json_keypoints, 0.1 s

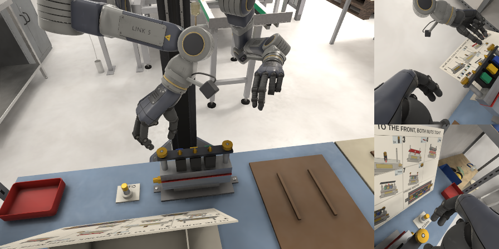R 529 -86 1073, 0 0 -100, 34 -94 0, 39, tips 15 20 124, 24 74 126, 6 74 125, -10 40 66, -22 39 59. L 425 203 1060, 67 -23 -71, -57 45 -69, 39, tips 15 -20 124, 24 -74 126, 6 -74 125, -10 -40 66, -22 -39 59. Base. Camera 920 -44 1483, -72 5 -69, 11 99 -4
{"right": {"points": [529.0, -85.4, 1192.8, 519.2, -57.8, 1072.7, 539.3, -113.7, 1072.9], "thumb": [15.2, 19.6, 124.4], "index": [23.9, 73.9, 125.6], "middle": [5.9, 74.1, 125.4], "ring": [-9.6, 39.9, 66.0], "little": [-21.6, 38.6, 59.3]}, "left": {"points": [344.9, 230.6, 1145.5, 407.9, 216.1, 1040.1, 441.9, 189.4, 1080.9], "thumb": [15.2, -19.6, 124.4], "index": [23.9, -74.0, 125.5], "middle": [6.0, -74.0, 125.3], "ring": [-9.9, -40.0, 65.8], "little": [-21.5, -38.9, 59.4]}, "base": [0.0, 0.0, 0.000]}

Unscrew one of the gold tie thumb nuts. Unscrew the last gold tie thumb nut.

{"right": {"points": [529.3, -85.1, 1192.8, 519.3, -57.6, 1072.7, 539.7, -113.4, 1072.9], "thumb": [15.3, 19.2, 124.5], "index": [23.8, 73.6, 125.6], "middle": [6.0, 74.1, 125.4], "ring": [-9.5, 39.9, 66.4], "little": [-21.3, 38.6, 60.0]}, "left": {"points": [367.6, 224.1, 1141.9, 439.6, 204.3, 1043.3, 472.5, 185.5, 1089.1], "thumb": [15.3, -19.2, 124.5], "index": [23.8, -73.6, 125.6], "middle": [6.0, -74.0, 125.4], "ring": [-10.0, -40.1, 66.0], "little": [-21.3, -38.9, 60.2]}}
